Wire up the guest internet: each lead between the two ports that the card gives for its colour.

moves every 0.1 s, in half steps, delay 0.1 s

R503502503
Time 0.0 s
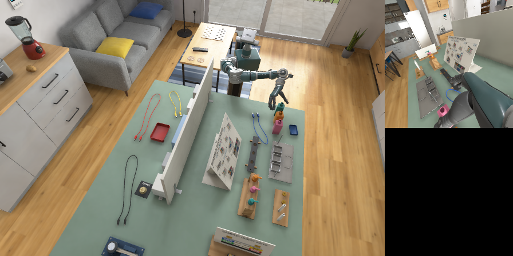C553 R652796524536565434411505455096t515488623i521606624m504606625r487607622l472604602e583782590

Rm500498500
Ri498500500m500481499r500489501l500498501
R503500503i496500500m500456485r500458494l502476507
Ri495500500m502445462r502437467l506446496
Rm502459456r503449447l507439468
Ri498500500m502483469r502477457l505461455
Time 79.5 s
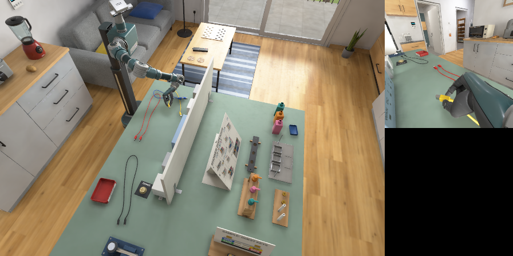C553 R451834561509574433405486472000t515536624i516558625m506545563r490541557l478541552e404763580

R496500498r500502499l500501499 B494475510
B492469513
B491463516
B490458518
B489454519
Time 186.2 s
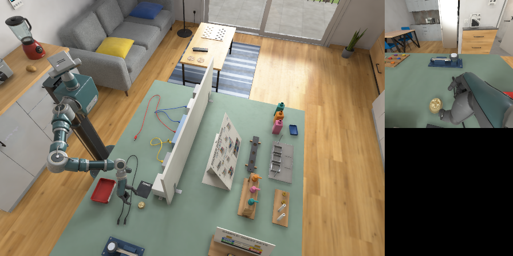C553 R409839374556579473456500410032t515514624i515579625m507543574r490541566l479539559e319768398

hold
R497496514499504501500t500503500i500497500
R495494530499508501500t500508500i500492500
R494492558499514501500t500512500i500488500
R491490579499522501500t500504500i500495500e543498512
R491488599499526501500t500505499i501495499r500500499e562500519
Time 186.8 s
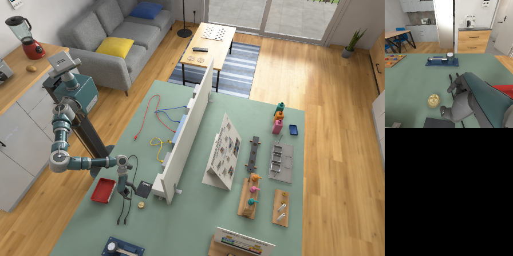C553 R407838381553579468449499414019t515523625i515570625m507543574r490541566l479539559e322768399

R489486609497530503500t500501500i500498500r500499500e568504524
R487488613497530503500t500503500i500497500e574508530
R487490613497530503500t499503500e581504537
R487494610499530501500t500506499i500495499r500500499e587484544
R487496610499530501500t500501500i500499500r500501500
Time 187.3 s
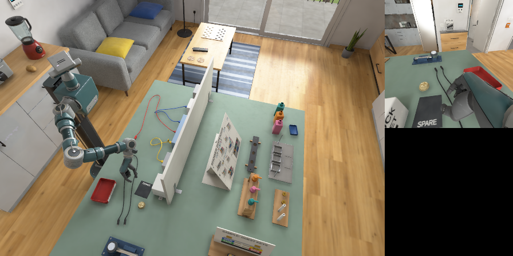C553 R404835407542579455430496429013t515526624i515567625m507543574r490540566l479539559e339768405

R489496611498530504500t500504499i500496499
R487498613498532504500t501511497i502490497m500500497r500500497l500500498
R489500614498532504500t500501500i500499500m499500500r499500500l501500500
R489498614498532504500t500505499i500496499m500500499r500500499l500500499
R487500616500532503500t499493502i498507502m500500502r500500502l500500502e589426614
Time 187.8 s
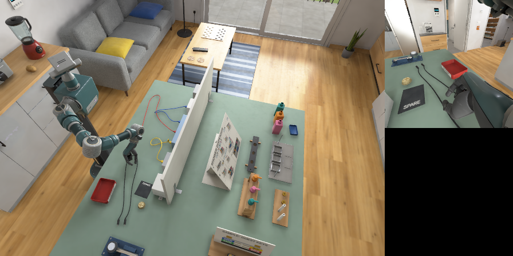C553 R400835437524579443412493452004t515533623i516561624m506543573r490540565l479539558e364764425

R486500614500532503500l500500501e580424622
R489496614499532501500e561456607
R487502616501532504500e544508582
R489502611503532503500
R487506610503532503500
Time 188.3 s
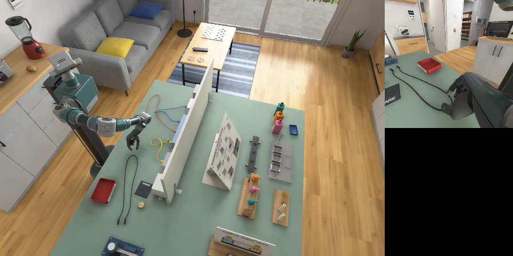C553 R397835465506579439403490478011t515528624i515565625m507543574r490540566l479539559e379757449

R487510610500532503500
R487516610500532503500
R487520610500530503500
R487524607501530504500e511572556
R488522599501528501500e505572547
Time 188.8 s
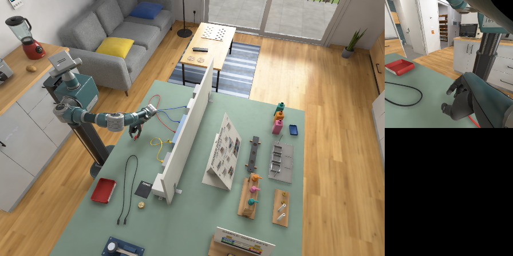C553 R393839493487579440401487505011t515528624i515565625m507543574r490540566l479539559e384769466

R490520583501524501500e501558543
R493514561501518501500e500534535
R493510539501512501500e500524524
R496504520e500512511
hold
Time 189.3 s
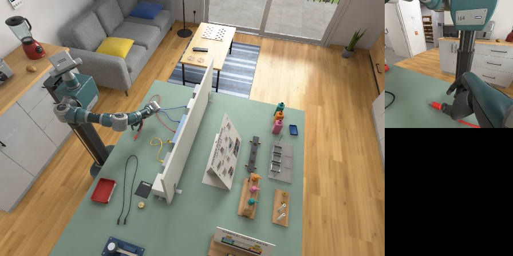C553 R391842507477579443403485519011t515528624i515566625m507543574r490540566l479539559e385778473

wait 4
R497500500
hold
hold
hold
R499506493
R499514487
R498526477e494524484
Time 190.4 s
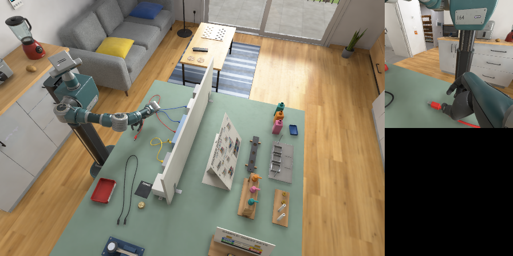C553 R391843506477579443403486518011t515528624i515565625m507543574r490540566l479539559e384779472

R497534473e492530483
R495536472499498499500e491532481
R498532477e492528488
R496528484
R497522491
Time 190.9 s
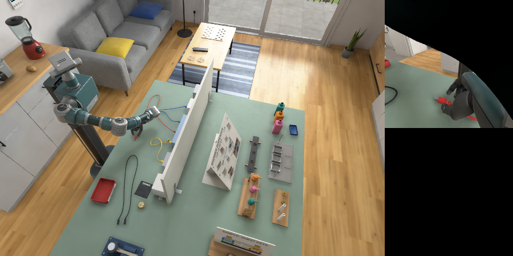C553 R391851500478579442403486518011t515528624i515565625m507543574r490540566l479539559e383785468

R496516496
R497508500
R497506500
hold
Rt498498500
Rt497498500
Rt497501500i500498500
R496504498501502501500t498502501i500496501
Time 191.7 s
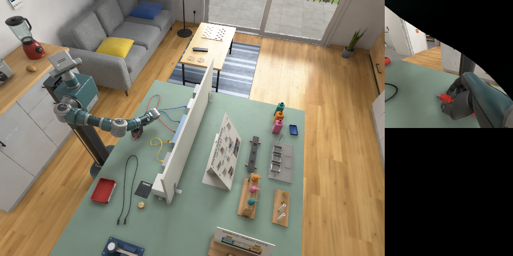C553 R391854499479579442402487518010t517529624i515565625m507543574r490540566l479539559e382787468

R494504500e496514496
Rt498503500i501495500e495514494
Rt497504500i501492500
R494500500t497505500
R496494498501500499500i501493500
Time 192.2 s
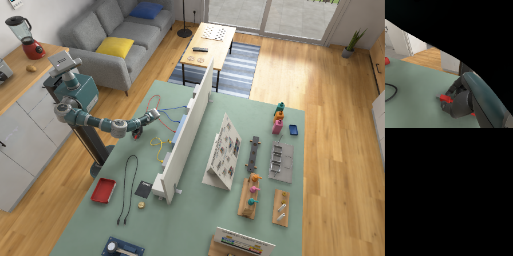C553 R391854499478579443403486518004t518532624i516559626m506543574r490540566l479539559e382788467

R499482493500496494500t498505498i501493497
R503468483499490487500t500513495i502485494m500500498r500500497l500500498e508454482
R510456466498482480500t502515495i502486494m500500497l501500497e510418472
R515452451497476470500t502514496i502488496m500500497r500500497e506402462
R515450437497470465500t502512496i502490496m500500497r500500497l501501497
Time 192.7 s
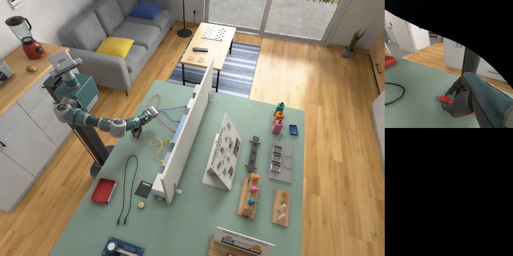C553 R392849495489580441401494512001t516533624i516556626m506543572r490540564l479539558e383779463

R517450430499468460500m500500497r500500497
R517456424502468460500i502489496m500500497r500500497l500500498
R520462422503468459500t502511497m500500497r500500497l500500498
R522474417506466459500
R522484415509466459500m500500497r500501497l500501498
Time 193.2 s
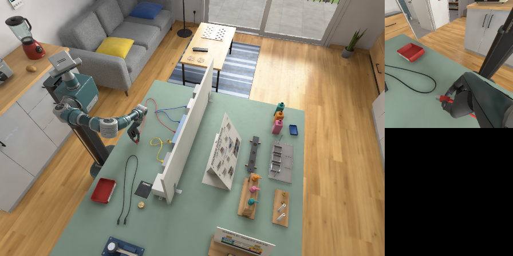C553 R399838476532577444405528485001t517533624i516556626m507543568r490540560l479540554e378758446

R522494412511466462500e429484397
R523500410514466462500m500500497l500501498
R525502409516466461500t502514496i502487495m500501498r499501499l500501499
R526502408518466461500t502516495i502484494l500501499
R528502409521464464500t502518494i503482493m500501499r499501499
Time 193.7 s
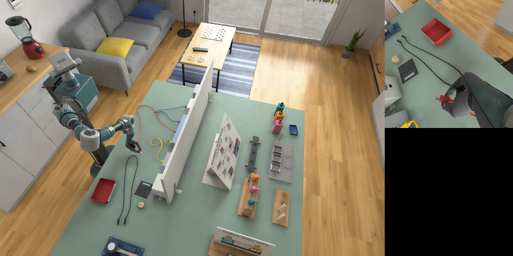C553 R407836452573562471432564464001t517534624i516556626m507544564r490541557l478541551e352753415

R528502409523464465500t502520492i504480491r500502499e348538406
R528504406524464467500t502522491i504478490e342552423
R526510405527464470500t503523490i505477489e347550443
R528518406529464470500e373542465
R529524413529466473500e410532482
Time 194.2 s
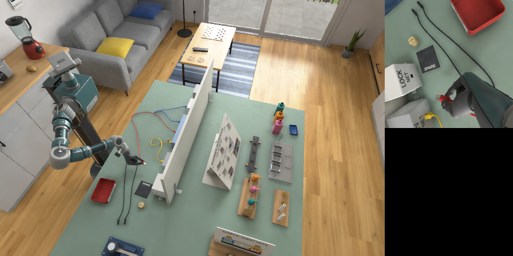C553 R414836432590543504462585463001t518534624i516556626m507545563r490543556l478542551e322761399

R523522430525474480500
R516518452518482487500
R513514467513486491500t501519493i504480492e494504500
R511514471512488492500t500512496i502487495e500510500
R510514469512488492500t500510497i502490496e500516500
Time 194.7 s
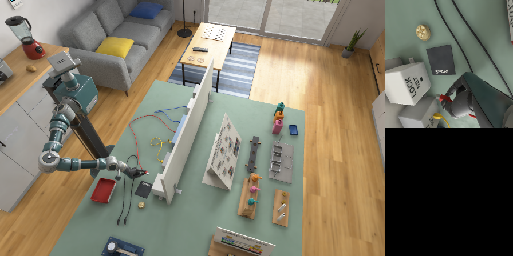C553 R420841417592523532484596476001t519534624i516556626m507545563r490543556l478542551e310766397

R511514468513486491500t500511497i502488496e499534501
R513516467514486492500t500510497i502489496
R511516465514484492500
R511514468514484492500t500513496i502487495
R509512475514486492500t500511497i502489496
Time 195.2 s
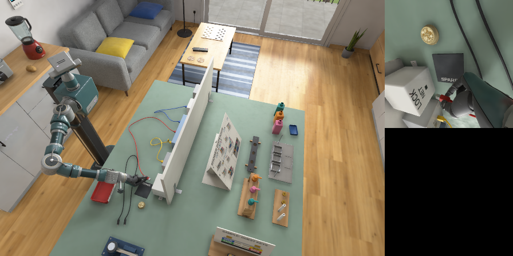C553 R423845407589512545493599487002t518534624i516556626m507545563r490543556l478542551e310776397

R508508482510490493500t500513496i502487495
R503502492504494496500t501511497i502489497
hold
Ri502489496
Rt500510497
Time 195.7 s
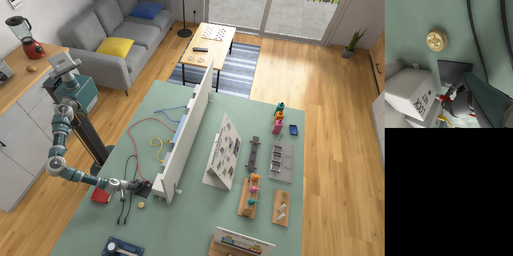C553 R424847404586506551497600493002t518534624i516557626m507545563r490543556l478542551e311780398

R500498503
hold
R500498506
R500496506
hold
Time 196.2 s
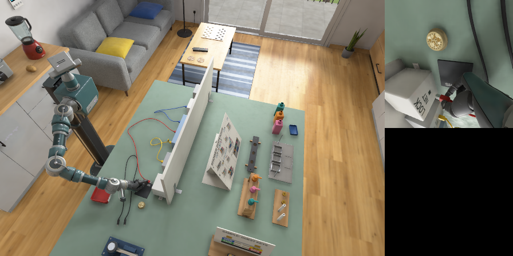C553 R425847404586506551497600493002t518534624i516556626m507545563r490543556l478542551e311780398

hold
hold
R504500499499492501500
R512502495494484505500
R519504491491478508500
R522504491490476510500
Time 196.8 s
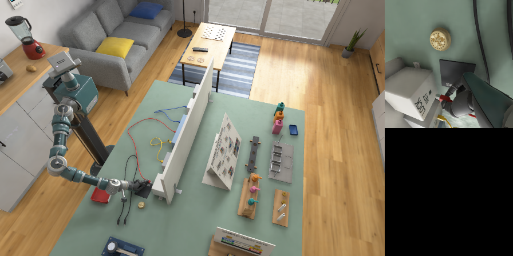C553 R426847404583508555496600491002t518534624i516556626m507545563r490543556l478542551e314781399

R519502494493482507500
R511500498
hold
hold
hold
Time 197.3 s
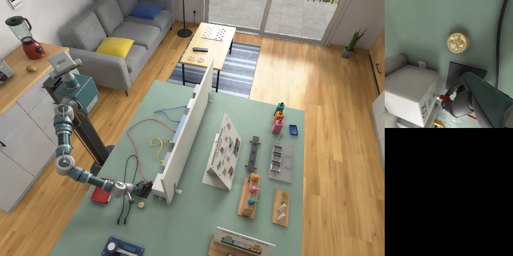C553 R429848402575515564493599486002t518534624i516556626m507545563r490543556l478542551e322782400

hold
R501498501
R503498500
R507498499
R510498499
R513498499
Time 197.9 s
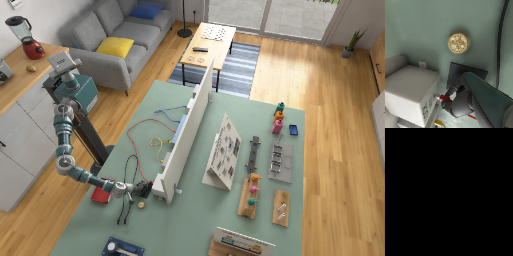C553 R431848402575515564493599486002t518534624i516556626m507545563r490543556l478542551e324782401

R513498499
R510498499
R511498500t503513496i502487495
Rt504515495i503484494
Rt504517494i503481493
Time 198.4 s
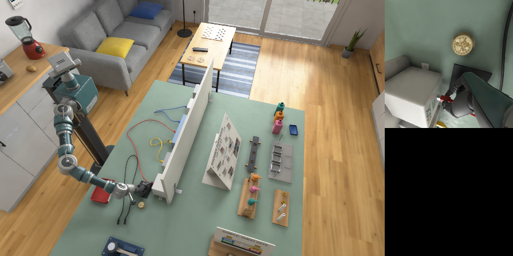C553 R432849401575515564493599486002t516534624i516557626m507545563r490543556l478542551e326783402

Rt505519493i504479492
R506496503t505521492i504477490
Rt506522491i505476489
hold
hold
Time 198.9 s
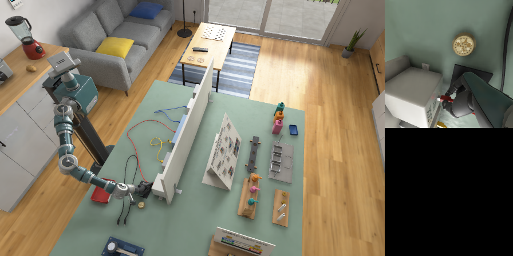C553 R432849400575515564493599486001t516535624i516557626m507545563r490543556l478542551e326783402

hold
hold
R510494505
R514492506t506529487i507470484
R518488508t506530486i507468483
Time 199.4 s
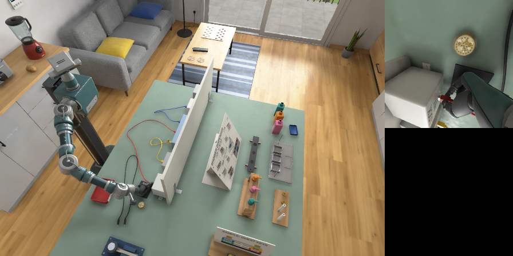C553 R433848401575515564493599486001t517535623i516557626m507545563r490543556l478542551e327783402

R521486508
R524486508i507467482
R525486507500500497500
R525486507t502529486
hold
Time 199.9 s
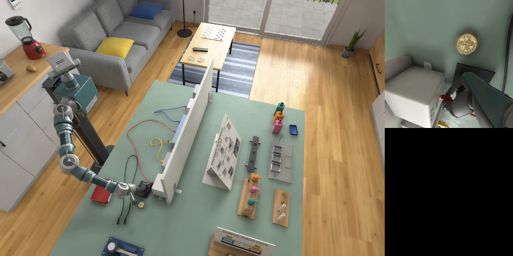C553 R434848401575516564492599486000t517536623i516557626m507545563r490543556l478542551e328783403

hold
hold
hold
R521488508t504529486i508464480
R522486507i508463479
Rt504530485
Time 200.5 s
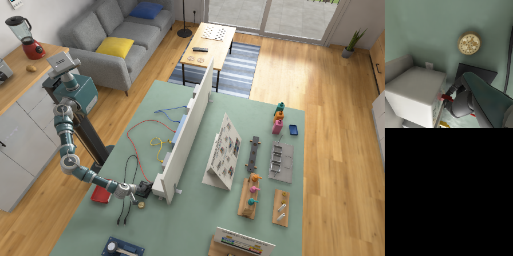C553 R435848400575516564492599486000t515537623i516558626m507545563r490543556l478542551e329783403

R521488508
R521488508
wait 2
R522490507i508461478
R523492504
hold
